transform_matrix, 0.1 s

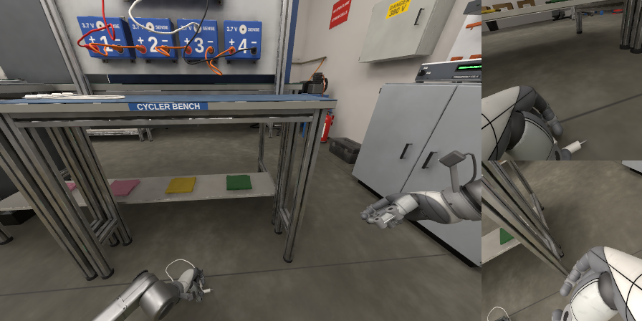R 415 -344 493, 5 81 -58, 77 -40 -50, 10, tips 17 32 122, 18 70 124, 7 47 80, -11 44 72. L 521 118 34, 1 -43 -91, -100 -1 0, 12, tips 17 -31 122, 18 -71 124, 7 -47 80, -11 -43 71. Base. Camera 143 -8 804, 90 -7 -44, -8 -100 0
right matrix: 0.640 0.766 0.052 0.415 0.417 -0.403 0.815 -0.344 0.645 -0.500 -0.577 0.493; gripper: 0.010; thumb: 0.017 0.032 0.122; index: 0.018 0.070 0.124; middle: 0.007 0.047 0.080; ring: -0.011 0.044 0.072
left matrix: 0.012 -1.000 0.006 0.521 -0.905 -0.014 -0.425 0.118 0.425 0.000 -0.905 0.034; gripper: 0.012; thumb: 0.017 -0.031 0.122; index: 0.018 -0.071 0.124; middle: 0.007 -0.047 0.080; ring: -0.011 -0.043 0.071
base: 0.000 0.000 0.000

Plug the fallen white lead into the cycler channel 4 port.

right matrix: 0.640 0.767 0.052 0.415 0.417 -0.403 0.815 -0.344 0.646 -0.500 -0.577 0.492; thumb: 0.017 0.031 0.122; ring: -0.011 0.044 0.071
left matrix: 0.013 -1.000 0.011 0.523 -0.906 -0.016 -0.423 0.114 0.423 -0.005 -0.906 0.016; thumb: 0.016 -0.031 0.122; ring: -0.011 -0.044 0.070
